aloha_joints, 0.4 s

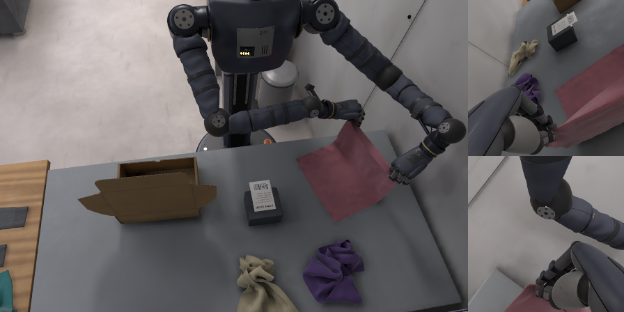R joints 61 -9 -89 88 48 -26 9, 326 350 196, 6 53 -85, -6 85 53, 0, tips 15 39 125, 21 52 126, 3 52 125, -13 47 122, -28 49 110. L joints 46 48 -17 70 80 -96 -67, 563 416 199, 1 8 -100, -35 93 7, 0, tips 14 -39 125, 21 -51 126, 3 -52 126, -13 -47 121, -28 -49 109. Torso joints 799. Base. Camera 987 -211 1196, -49 9 -87, 14 99 3
[0.802, 0.843, -0.304, 1.226, 1.398, -1.684, -1.167, 0.00, 0.014, -0.039, 0.125, 0.021, -0.051, 0.126, 0.003, -0.052, 0.126, -0.013, -0.047, 0.121, -0.028, -0.049, 0.109, 1.063, -0.164, -1.551, 1.537, 0.830, -0.461, 0.165, 0.00, 0.015, 0.039, 0.125, 0.021, 0.052, 0.126, 0.003, 0.052, 0.125, -0.013, 0.047, 0.122, -0.028, 0.049, 0.110, 0.799, 0.000, 0.000, 0.000]

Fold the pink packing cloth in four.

[0.787, 0.798, -0.323, 1.222, 1.378, -1.648, -1.151, 0.00, 0.020, -0.075, 0.107, 0.019, -0.030, 0.116, 0.005, -0.041, 0.120, -0.013, -0.047, 0.121, -0.028, -0.049, 0.109, 1.096, -0.116, -1.587, 1.555, 0.915, -0.474, 0.144, 0.00, 0.020, 0.077, 0.106, 0.019, 0.030, 0.115, 0.005, 0.042, 0.120, -0.013, 0.047, 0.122, -0.028, 0.049, 0.110, 0.799, 0.000, 0.000, 0.000]
